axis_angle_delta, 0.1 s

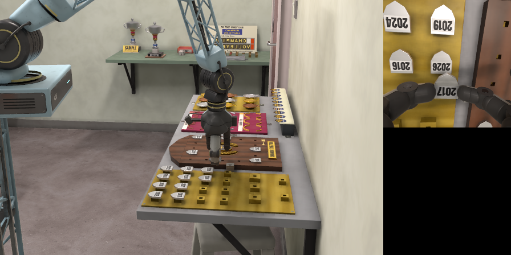R 648 98 57, 1 8 -100, 19 98 8, 29, tips 0 -28 158, 30 102 173, 0 24 160, -30 102 173. Base. Camera 469 -1408 651, 6 95 -30, 100 -7 0

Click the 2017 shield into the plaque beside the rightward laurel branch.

position: 1.8 4.6 -0.3; rotation: 0.97 -0.25 -0.05 1.1; gripper: 1.4; thumb: 0.0 0.3 -0.1; index: 0.0 0.0 0.0; middle: 0.0 -0.5 -0.2; ring: 0.0 0.0 0.0
base: 0.0 0.0 0.0
